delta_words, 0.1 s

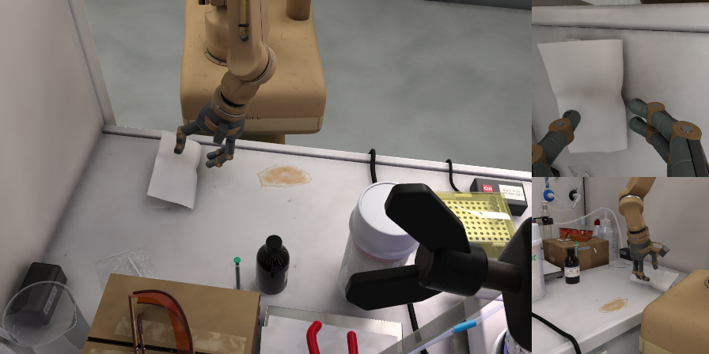R -93 688 619, -37 93 1, 93 37 -3, 43, tips 0 -44 122, 10 14 123, -10 14 123. Camera 1638, 2 77 64, 100 -2 0

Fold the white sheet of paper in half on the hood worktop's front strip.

R left 2 down 7 near 31 ccw 1t500499500i500500500m500500500
